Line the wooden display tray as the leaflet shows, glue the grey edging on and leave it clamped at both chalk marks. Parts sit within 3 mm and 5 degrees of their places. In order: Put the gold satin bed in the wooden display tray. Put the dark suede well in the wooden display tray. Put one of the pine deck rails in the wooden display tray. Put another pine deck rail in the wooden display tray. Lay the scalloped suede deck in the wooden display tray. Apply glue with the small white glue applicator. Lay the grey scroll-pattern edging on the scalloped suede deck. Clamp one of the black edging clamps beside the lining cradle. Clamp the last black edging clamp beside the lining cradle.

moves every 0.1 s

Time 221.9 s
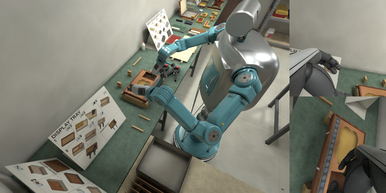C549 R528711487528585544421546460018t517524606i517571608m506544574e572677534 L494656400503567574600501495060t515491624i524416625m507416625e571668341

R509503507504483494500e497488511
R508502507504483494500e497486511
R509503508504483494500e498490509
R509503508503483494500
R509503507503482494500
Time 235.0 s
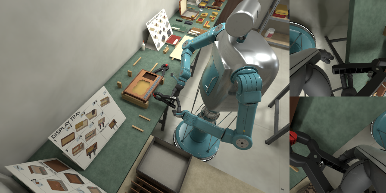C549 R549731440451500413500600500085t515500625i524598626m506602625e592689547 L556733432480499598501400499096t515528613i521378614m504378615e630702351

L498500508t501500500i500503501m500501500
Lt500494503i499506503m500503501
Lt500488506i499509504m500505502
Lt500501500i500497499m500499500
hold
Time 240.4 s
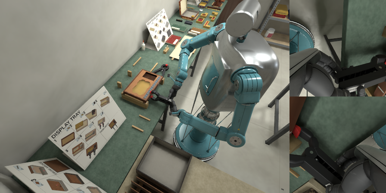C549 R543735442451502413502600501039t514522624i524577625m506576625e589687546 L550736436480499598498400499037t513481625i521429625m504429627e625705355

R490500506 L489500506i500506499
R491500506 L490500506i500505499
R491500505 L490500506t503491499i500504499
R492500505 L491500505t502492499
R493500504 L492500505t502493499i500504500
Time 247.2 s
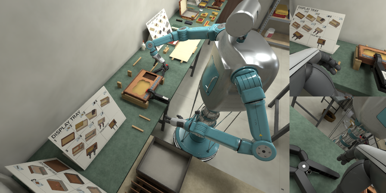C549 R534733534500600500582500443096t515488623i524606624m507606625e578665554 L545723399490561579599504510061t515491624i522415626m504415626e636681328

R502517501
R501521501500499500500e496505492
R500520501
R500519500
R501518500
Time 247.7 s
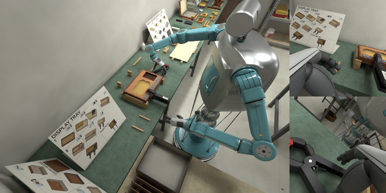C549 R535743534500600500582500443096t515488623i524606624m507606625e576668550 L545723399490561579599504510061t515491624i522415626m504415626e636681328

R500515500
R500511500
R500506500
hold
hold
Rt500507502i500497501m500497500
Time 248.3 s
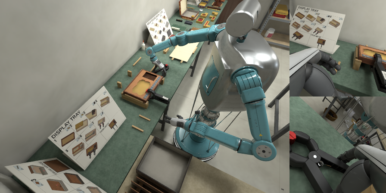C549 R535748534500600500582500443096t515488623i524606624m507606625e575670547 L545723399490561579599504510061t515491624i522415626m504415626e636681328

Rt500513501i500492501m500492500
Rt500515501i500489501m500488500
Rt500505500i500488500m500501500
Rt500513503i499496502m500493501
Rt501530502i499490503m500484501
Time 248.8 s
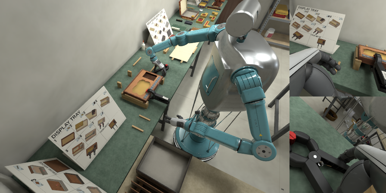C549 R535748534500600500582500443090t515495624i524598625m507603625e575670547 L545723399490561579599504510061t515491624i522415626m504415626e636681328

Rt502545499i498482503m499477499
Ri499479502
Rm499477499
Rm500477499
hold
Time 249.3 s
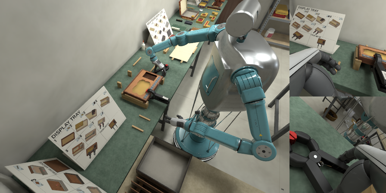C549 R535748534500600500582500443086t515498625i524597626m506601625e575670547 L545723399490561579599504510061t515491624i522415626m504415626e636681328

R500499500
R500497500
R500493500
R500488500
R500482500
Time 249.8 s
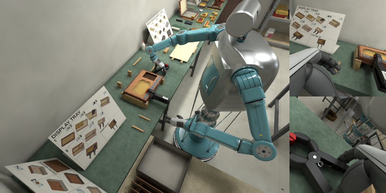C549 R535744534500600500582500443086t515498625i524597626m507601625e576669549 L545723399490561579599504510061t515491624i522415626m504415626e636681328

R500475500
R500468500
R501459499499499501500
R501452498499498503500e509479521
R503449495499497504500e510476521
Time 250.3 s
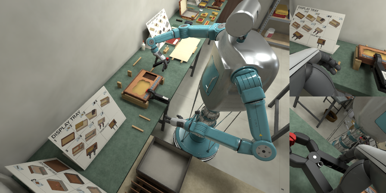C549 R535723534496600499583503445086t515498625i524597626m507601625e580661558 L545723399490561579599504510061t515491624i522415626m504415626e636681328

R505448491499496505500
R509450486498495506500
R512453480498494507500
R517463471498492509500
R521474462497491511500 L500500499
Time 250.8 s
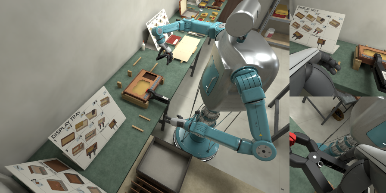C549 R541700522482598495588514455086t515498625i524597626m507601625e586652567 L545723399490561579599504510061t515491624i522415626m504415626e636681328

R523487456496490512500 L501500499503499497500
R523497454496490513500e505500503 L503499498506497493500
R522504455496489514500 L507498496508496490500
R519507458496489514500 L511496494510496488500
R516510462496489514500 L514494493512496486500
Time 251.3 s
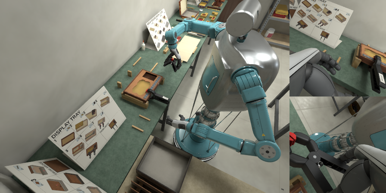C549 R552699499459590484589535471085t515498625i524597626m507601625e588653568 L549721397494551586598487515061t515491624i522415626m504415626e636676325

R514511466496488514500 L515493493512496486500
R511513469496488514500 L513495496511496486500
R509514471497489514500 L509497499511496485500
R508515473497489514500 L505498503511496485500
R507516476497489515500 L502499505510497485500
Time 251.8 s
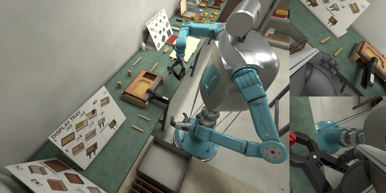C549 R557706483442575468581556486085t515499625i524597626m507601625e587660565 L555719397498532595589458516061t515491624i522415626m504415626e635667320

R507516478496489515500 L500501508509497485500
R506516479496489514500 L499502511509496485500
R506517480497489514500 L499503513509496485500
R505517482497489514500 L499504515509496484500
R505517484497489515500 L500505517508496484500
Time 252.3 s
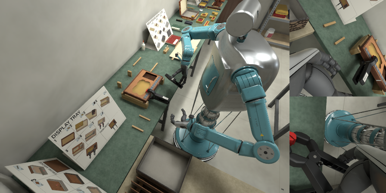C549 R559715471433555451565576497085t515499625i524597626m507601625e589669562 L554719404498516599572432512061t515491624i522415626m504415626e631671321

R505517486497489515500 L502506520507496484500
R505517487497489515500 L504507522507497483500
R505516489497489514500 L505508524507496483500
R506516491497489514500 L509510526506496483500
R507515493497489515500 L515510528505496483500
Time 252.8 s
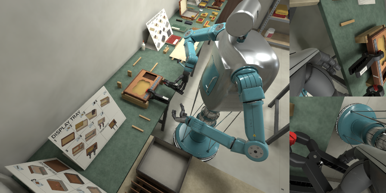C549 R562723464433534434543590503085t515499625i524597626m507601625e596676562 L557724417494504600547412506061t515491624i522415626m504415626e628681327

R509514495497489515500 L520511530504495483500
R510512498497489515500 L524511532504495483500
R511511502497489514500 L528512535503495482500
R511510504497489514500 L529513537503495482500
R506510508497489515500 L525511541503495483500
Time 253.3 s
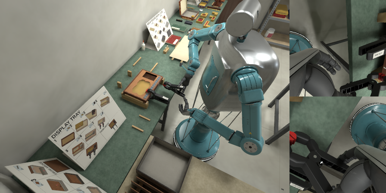C549 R568728464442512420516599503085t515499625i524597626m507601625e606678566 L570730435485500599516401502061t515491624i522415626m504415626e635693340

R499510510497489514500 L518508543503496484500
R492509511497491511500 L509504536502497488500
R489508510498493508500 L502502525501498492500
R492504506499497505500 L500501512
R497501502500499502500
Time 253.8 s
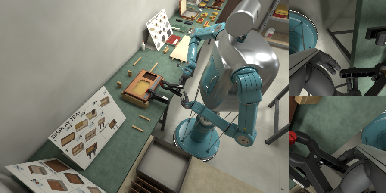C549 R565731468451500413500600500085t515499625i524597626m507601625e610675569 L573731449481500598500400500061t515491624i522415626m504415626e638702355

L500500500
hold
L500500501t500503500i499497500m500497500
L500501507500500499500t500508500i499492500m500492500
L500501513500499499500t500514500i500487500m500487500
L499501516t500517499i500487500m500483500
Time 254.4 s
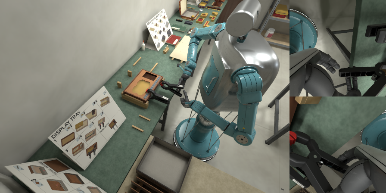C549 R565731468451500413500600500085t515499625i524597626m507601625e610675569 L573732452481500598499400500076t515498625i521408626m504408626e637704358

L498501517500499500500t500517496i500483496m501482497
L497500517t500518493i500483493m501482494
L497500515t500516491i500483490m500482490
L498500512t500514492i500486491m500487492
L498500510
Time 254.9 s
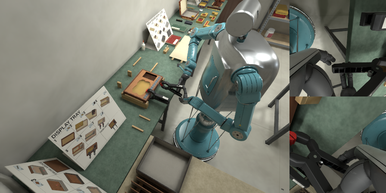C549 R565731468451500413500600500085t515499625i524597626m507601625e610675569 L572732460480500598499400500096t515524616i521383617m504381617e636707366

hold
L500500502
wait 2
Lt500497502i500502502m500503502
Lt500493505i500508506m500509506
Lt500488507i500512508m500512508
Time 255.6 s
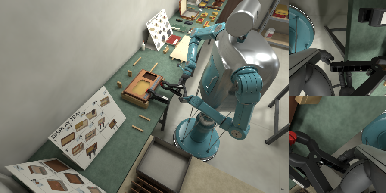C549 R565731468451500413500600500085t515499625i524597626m507601625e610675569 L571732462480500598499400500096t515526616i521381616m504381618e636708367

Li500513508m500512507
Lt500494503i500513507m500512505
Lt500496502i500513504m500512502
R500500500 Lt500504498i500501500m500511501
Lt501509494m500512500
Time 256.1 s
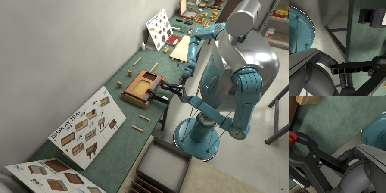C549 R565731468451500413500600500082t517500626i524596627m506599625e610675569 L571732461480500598499400500096t515517621i521396625m504400625e636708367

Lt501506496i500498499m500500501
Lt500482505i499511503m500505500
Lt500464508i499521504m500511500
Lt501454506i499529504m500516500
Rt499538495i498483501m500480499 Li499525503m500513500
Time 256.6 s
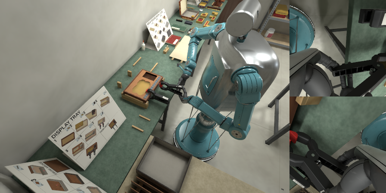C549 R565731468451500413500600500069t518508627i524592627m506593625e610675569 L571732461480500598499400500080t515503624i521407628m504409625e636708367

Rt498534494i498482499m500483499 Lt502468501i499523500m500516498
Rt498530493i498482499m500484499 Lt502466498i500527495m500515497
Rt498529492i498480498m501483498 Lt502468496i500526493m501515497
Rt498530491i499479497m501482497 Lt502470495m501513498
Rt499533488i499473494m500478495 Lt503466489i500527491m501518497
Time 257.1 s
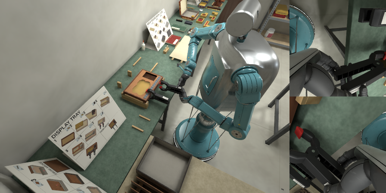C549 R565731468451500413500600500048t518521625i523584627m506583626e610675569 L572732462480500598499400499045t515484626i521423626m504424623e636708367

Rt499533488i499473494m500479495 Lt503463487i499530490m500520497
Rt499534487i498473493m500479495 Lt504465487i499530491m500519497
Rt501533487i498474494m500483496 Li499526492m500515498
Lt504474491i500520494m500512498
Rt501535486i498477494 Lt503480494i500515496m500506500
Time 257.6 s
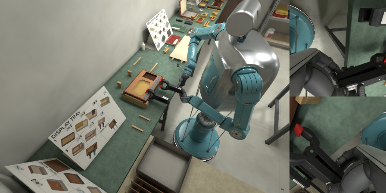C549 R565731468451500413500600500035t516524624i524575625m507573625e610675569 L572732462480500598499400500027t514476623i520433625m504435625e636708367

Lt503487497i501510498m500503500
Rt502535486m499487496 Lt503492498i501506498m501501500
Rt502533487i497479495 Lt502496499i500505499m501501500
Rt502532488i497480495m499488497 Lt502499500i500503499
Lt501499500i500502499m500501500
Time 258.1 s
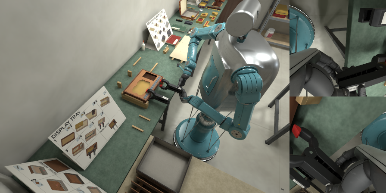C549 R565731468451500413500600500038t515521624i524576625m507574625e610675569 L572732462480500598499400500034t514480624i521430626m504432626e636708367

Rt502535487 Lt502498500i500502499
Rt502538486m499485496 Li500504499
Rt503541484i497477494m499483495 Lt502492499i499507499m500506498
Lt502485498i499511498m500508498
Rm500483495 Lt503477495i499515496m501510497
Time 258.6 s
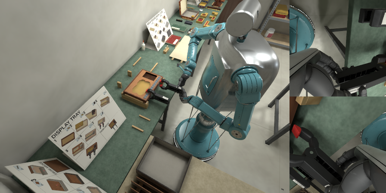C549 R565731468451500413500600500041t515520624i524576625m506575625e610675569 L572732461480500598499400500037t514483624i521429625m504432625e636708367

Lt503476494i500515496
Lt503479495
Rt502537486i498478494 Lt502486497i500509498m500504499
Rt502534487m499487496 Lt502492499i499505499m500502500
Rt502533488i498480495 Lt502495500i499503500m500501501
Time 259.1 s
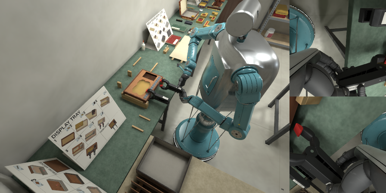C549 R565731468451500413500600500035t515524624i524575625m507573625e610675569 L572732462480500598499400500029t515477623i521432625m504435625e636708367

Rt502532488m499488496 Lt501497500i500502500
Rt502533488i498480495 Lt501498500m500502500
Rt502535487m500486496 Lt501497499i500503499
Rt503539485i498478494m500484495 Lt501496500m500503499
Rt503541484i498477494 Lt501496500i500503500
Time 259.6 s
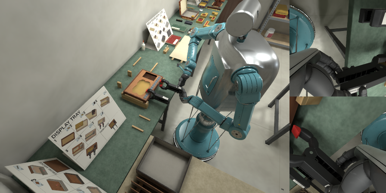C549 R565731468451500413500600500041t515519624i524576625m507575625e610675569 L572732461480500598499400500039t514484624i521429626m504432626e636708367

R500501499 L499500501t502492499i500506499m500505498
R500505499500501500500 L498504500501501500500t502487498i500508498m500506498
R499509498501502501500 L496508500502502500500t502485498i499510498m501507498
R496510499501502501500 L494510501502502501500
R494509501501502501500 L492508502
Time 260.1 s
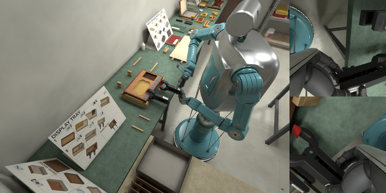C549 R563735468449501414499600501039t515521624i525576625m507575625e610677568 L570736461482498598500400498034t514481624i521431626m504433626e634708366

R491506504 L489504505t502489498i500507498m500505499
R489502506 L488501507t502492499i500505499m500503500
R489500506 L487499507t501494499i500504499
R490500506 L488499507t501496499i500503499m500503499
R491500505 L490499506t501497499
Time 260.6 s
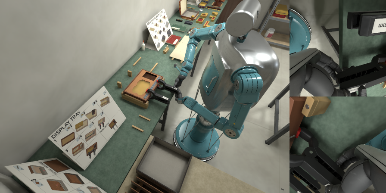C549 R557735471449501414499600502040t515521624i525576625m507575625e608676568 L564736464483498598500400498036t514482624i521430625m504432626e629709369

R492501505 L490499506t501497500i500503500
R492501505 L490499506t501494500i500505499m500504499
R492500505 L491499506t502489499i500508499m501506499
R493500504 L492499505t502485497i500511497m501507498
R495500503 L494499504t502487498i500509498
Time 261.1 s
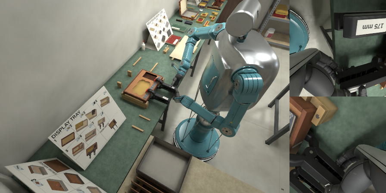C549 R553735474449501414499600502039t515521624i525576625m507574625e606674568 L560736467483498598500400498034t515481624i521431625m504433626e625710373

R498501501 Lt502490499i499506499m500504499
Lt501493499i499504499m500503499
Lt501495499i500504499
Lt501496499i500503499m500503499
Rt502529491i498484496m499489497 Lt501497500i500502500m500502500
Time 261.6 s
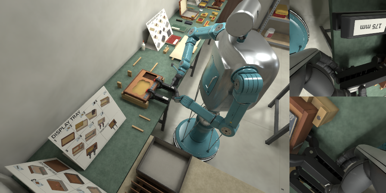C549 R553736474449501414499600502040t515521624i525576625m507575625e605673568 L559736467483498598500400498036t515482624i521429625m504432626e624710373

Rt500509498i499495499m500497499 L499499501t500499500i500501500m500501500
Rt500501500i500501500m500499500 Lt500499500i499500500m500501500
R500500499500500500500t500501500m501500500 Lt500498500i500500499m500500499
Rt499502500i500501500m500501500 Lt500498500i500500499m500500499
Rt499502499i500501500m500501500 Lt500499500i500499500m500499500
R500500500t499496499i500505500m499505500 Lt500503500i500494500m501493500
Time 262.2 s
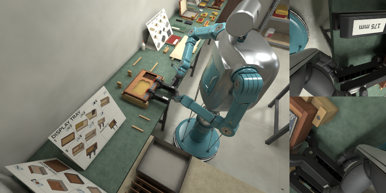C549 R553736474449501414499600502048t516516624i525579625m507578625e605673568 L559736467483498598500400498044t514486625i521426625m503429626e624710373

Rt499491500i499510500m499510500 Lt501509499i500488500m501484499
Rt499491500m499510500 Lt501510500i500488500m501483499
Rt499496501i499503500m500504500 Lt501504500i500494500m501490499
Ri500498500m500498500 Lt500499500m500499500
Rt500502500i500496500 Lt500496500i500502500m500503500
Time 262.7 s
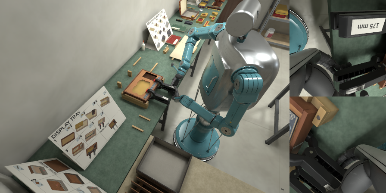C549 R553736474449501414499600502064t515508624i524587625m506587625e605673568 L559736467482498598500400498065t515493624i521414626m505412625e624710373

hold
Lm500502500
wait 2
R505500508t500496500i500503500m500503500 L501501491t500504500i500496500m500496500
R511499517t500491500i500509500m500509500 L503500481t500510500i500491500m500491500
R517495525t500486500i500514500m500514500 L506497473t500515500i500486500m500486500e505494473
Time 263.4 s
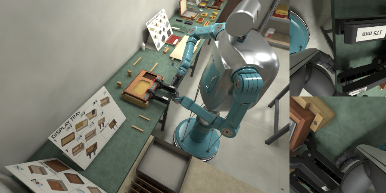C549 R555736477449501414499600502067t515506624i524588626m506588625e608672571 L560736463482498598500400498067t515494625i521412626m504412625e625710370

R521489529t500488500m500512500 L508492470e506492469
R523476529 L510479471e509490471
R524465527 L513466474e512488473
R524460526 L515460476
R523461524 L515460478
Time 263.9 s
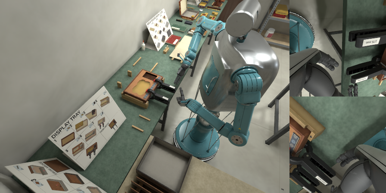C549 R567722492448501414499600502090t515494624i524599625m506599625e623654581 L566724449482499598500400499090t515506624i521401626m504401625e631704355

R517469519 L512469484501501500500
R512478513 L508479489
R509484510 L505484492
R506490506 L503490495
R502496502
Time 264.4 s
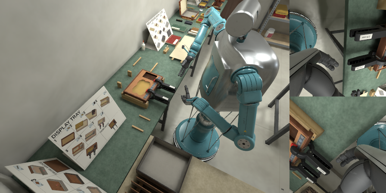C549 R574710500448501415499600502090t515494624i524599625m506599625e634640583 L570712443483498598500400498090t515506624i521401626m504401625e633700348

hold
hold
hold
hold
R500500500500500500500
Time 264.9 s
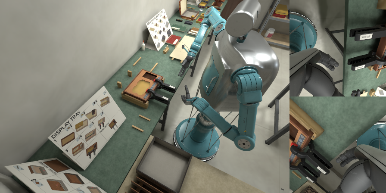C549 R573710500448501414499600502090t515494624i524599625m506599625e634640583 L570712443483498599500400498090t515506624i521401626m504401625e633700348

hold
hold
hold
hold
hold
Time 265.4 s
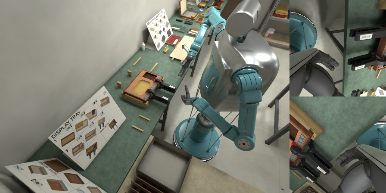C549 R573710499448501414499600502090t515494624i524599625m506599625e634640583 L570712443483498599500400498090t515506624i521401626m504401625e633700348

done
